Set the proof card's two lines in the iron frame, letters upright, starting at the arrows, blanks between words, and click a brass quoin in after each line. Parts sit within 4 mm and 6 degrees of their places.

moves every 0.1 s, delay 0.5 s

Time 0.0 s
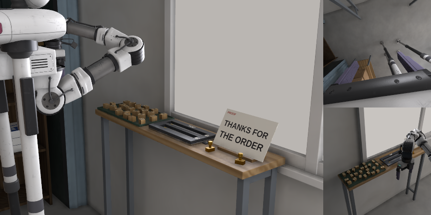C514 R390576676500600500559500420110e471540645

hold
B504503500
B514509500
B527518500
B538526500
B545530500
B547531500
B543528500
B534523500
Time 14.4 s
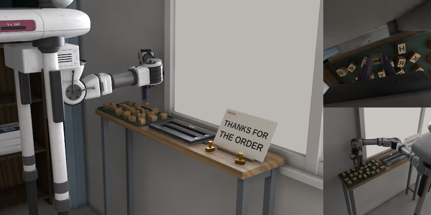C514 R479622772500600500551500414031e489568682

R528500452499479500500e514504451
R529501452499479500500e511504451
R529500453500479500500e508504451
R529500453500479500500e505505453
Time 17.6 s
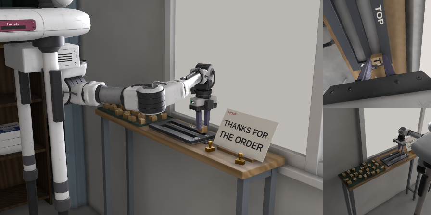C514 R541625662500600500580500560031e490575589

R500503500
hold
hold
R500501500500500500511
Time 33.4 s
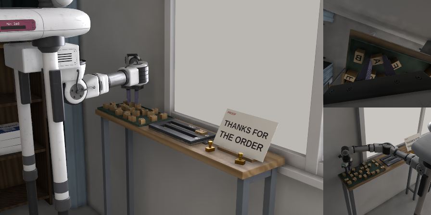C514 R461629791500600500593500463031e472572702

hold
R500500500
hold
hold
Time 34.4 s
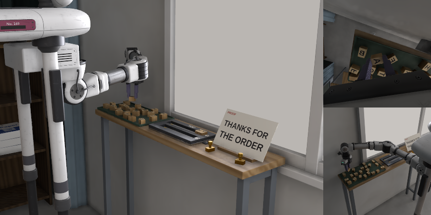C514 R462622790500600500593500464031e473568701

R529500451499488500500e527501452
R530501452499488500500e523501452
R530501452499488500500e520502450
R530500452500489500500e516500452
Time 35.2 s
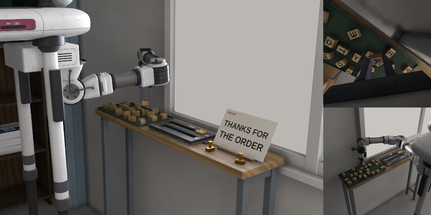C514 R483619754500600500600500493031e498567663

R531500453499488500500e501501452
R530500453500489500500e499503455
R530500453500489500500e496502454
R530500452500488500500
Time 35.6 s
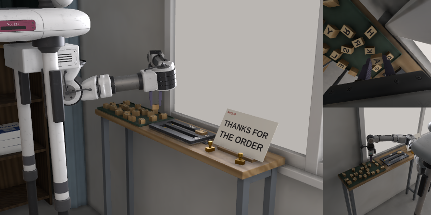C514 R497619731500600500599500512031e502568642

R531501452499488500500
R531499453499488500500e491502463
R530500453499488500500e489500463
R530501453500489500500e488502465
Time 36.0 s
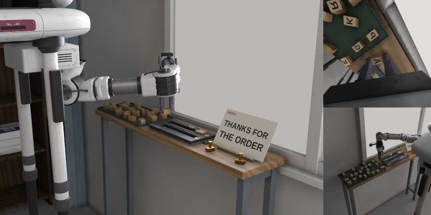C514 R508619714500600500596500527031e502569622

R529504455500489500500e488503469
R526506460500490499500
R519507470500492499500
R513506480499495500500
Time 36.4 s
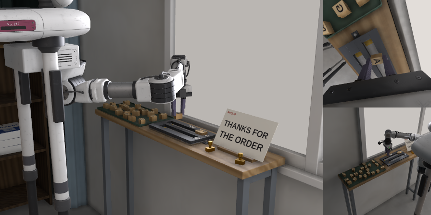C514 R522619691500600500589500546031e498570605

R507503490499498500500
R502501497
hold
hold
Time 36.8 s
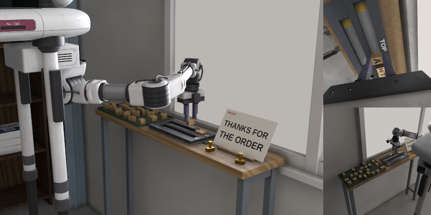C514 R532621675500600500582500557031e493573593

R500504500
R500509499
R501510499
R501509499
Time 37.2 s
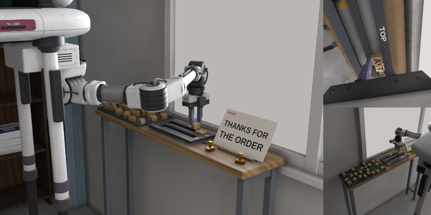C514 R534622671500600500580500559031e492573592

R501509499
R501510499
R501508499
R501505499
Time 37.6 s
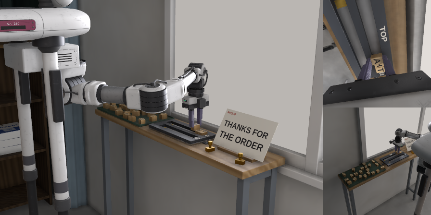C514 R534625671500600500580500559031e492575592

hold
hold
R500502500500500500511
hold
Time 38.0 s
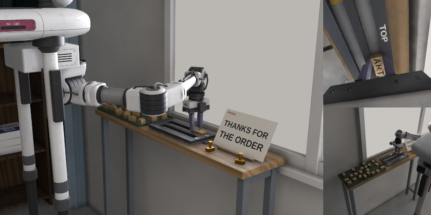C514 R535629670500600500580500559031e492577592

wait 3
R500500500
R500496500e500494499
R500489500
R495485504500501500500
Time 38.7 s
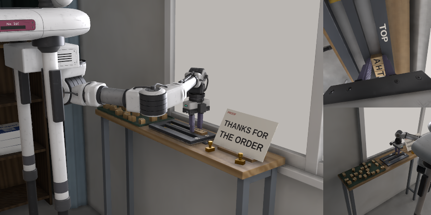C514 R535629670500600500580500559042e492577592

R488486513500504500500
R478489523500507500500
R468491534500511500500e508492517
R461494539500513500500
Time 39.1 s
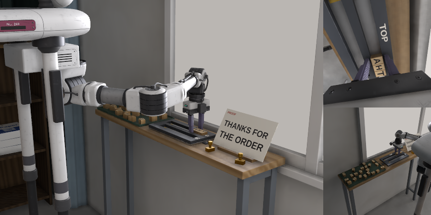C514 R535628670500600500580500559042e492576592

R460498541500514500500
R460500541500513501500e511500529
R461501541500513501500e511496532
R460500541500514500500e510497536
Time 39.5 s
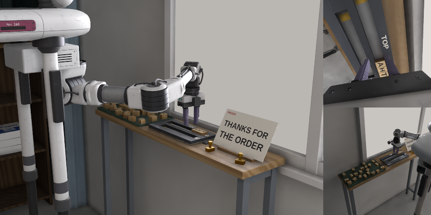C514 R526622679500600500586500551042e494573596

R460500541501514500500e509497538
R460501541501513500500e507497540
R461500541500513500500e505494544
R460500540500514501500e503497547
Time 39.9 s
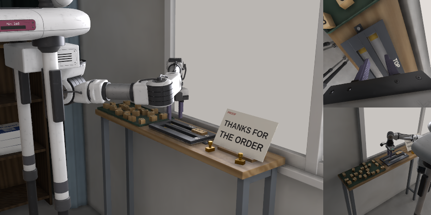C514 R510622697500600499594500533042e499571609

R461498541501514501500e501497546
R461500541501513500500e498497549
R460501541500513500500e495497551
R460500541500514500500e492497551
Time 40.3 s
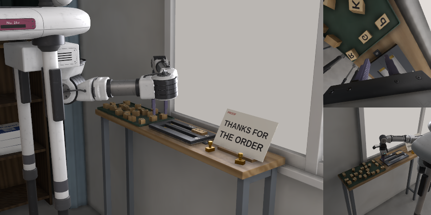C514 R493622715501600499599500514042e502570626

R460500540501514500500e489499550
R461500540501513500500e486499549
R461500541500513501500e483497548
R460500541500514501500e479498549
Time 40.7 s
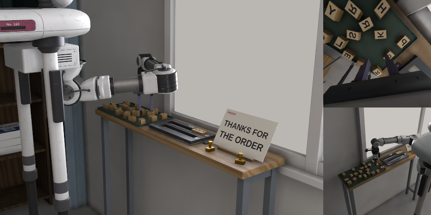C514 R474622735500600499600500491042e502568647

R460500541501514500500e476497547
R462501539501513500500
R464501537501512500500
R470502531500510500500
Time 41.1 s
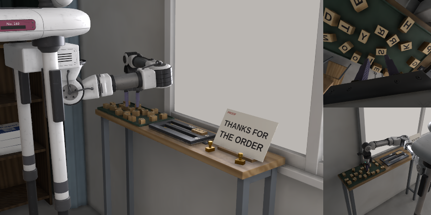C514 R459622750500600499597500474042e496567668

R478502522500507500500
R488501512501504500500
R495500505e497497503
hold
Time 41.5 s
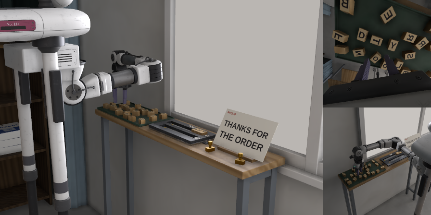C514 R442622769500600500589500454042e485567688

hold
hold
hold
R500507500
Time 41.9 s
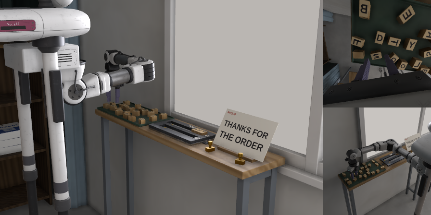C514 R437623773500600500586500449042e479567694

R500513500
R500515500500499500500
R500513500
R500509500
R500505500
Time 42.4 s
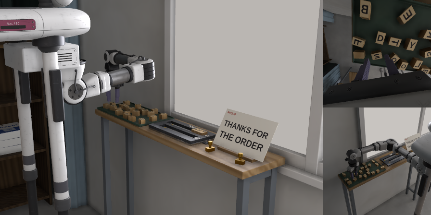C514 R437623773500600500586500449042e480567694

R500502500
hold
R500500500500500500460
R500500500500500500460
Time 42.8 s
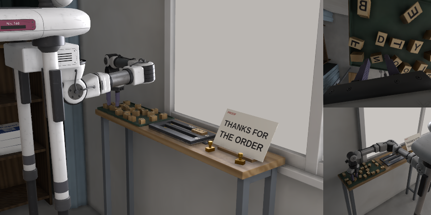C514 R437629773500600500587500450042e480571694

R500500500500500500460
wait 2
R500500500500500500468
R500499500
R500495500
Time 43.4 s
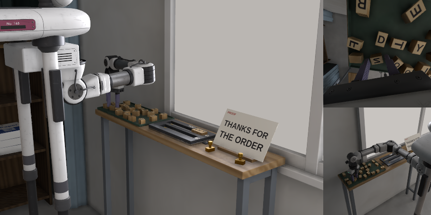C514 R437630773500600500587500450042e480571694

R500489500
R500482500e499489500
R500479500e498487501
R500486499
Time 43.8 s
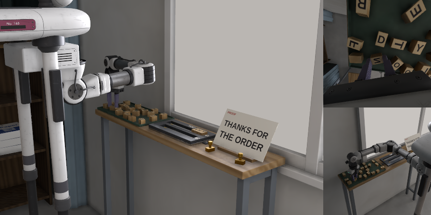C514 R437630773500600500587500450031e480571694

R500495500
R500500500
hold
hold
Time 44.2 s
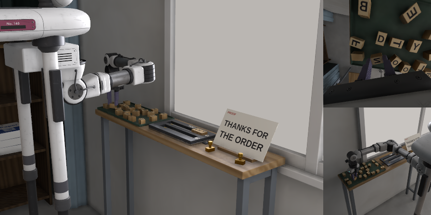C514 R437623773500600500587500450031e480567694

hold
R508497492500505500500
R517494483500510500500
R528493472500516500500e522494471
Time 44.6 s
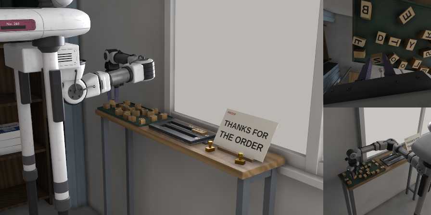C514 R437622773500600500587500450031e480567694

R534495465499521500500e526494462
R538497462499523501500e527497456
R539499462500523500500e524497455
R539500461500522500500e521497454
R538500461499522500500e518498454
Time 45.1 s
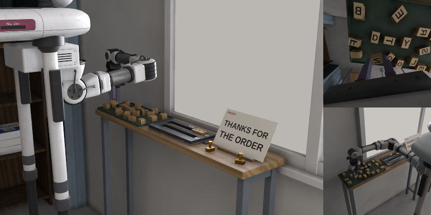C514 R443620767500600500579500439031e485565687

R538500461499523500500e515498453
R538500461499523500500e512499453
R538500462500523500500e509498453
R538500462500522500500
